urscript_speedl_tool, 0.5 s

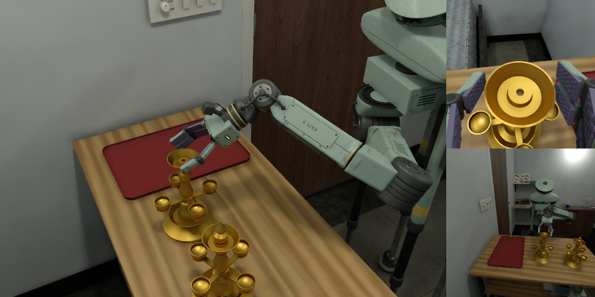R -109 672 865, -81 55 -19, -27 -8 96, 79. Base. Camera 915, -1 60 80, 100 2 0

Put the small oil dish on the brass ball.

speedl(in_tool([-0.023, -0.003, 0.014, 0.00, 0.00, 0.00]), a=5)
rq_move(116)
set_base([0.000, 0.000, 0.000])
